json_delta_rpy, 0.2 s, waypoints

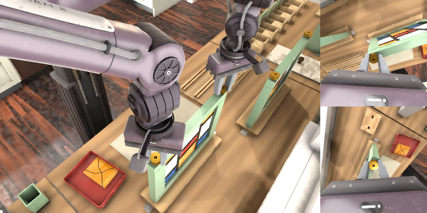R 446 -141 278, 0 0 -100, -87 -50 0, 24. L 446 145 278, 0 0 -100, -42 -91 0, 24. Base. Camera 615 -325 766, -41 48 -77, 76 65 0

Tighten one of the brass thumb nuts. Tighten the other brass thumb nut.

{"right": {"position": {"x": -0.3, "y": -0.5, "z": 0.4}, "rotation": {"roll": 0.0, "pitch": 0.1, "yaw": -27.9}, "grip": 0.00}, "left": {"position": {"x": -0.3, "y": -0.4, "z": 0.4}, "rotation": {"roll": 0.0, "pitch": 0.0, "yaw": -27.2}, "grip": 0.00}, "base": {"forward": -0.1, "left": 0.0, "turn_left": 0.0}}
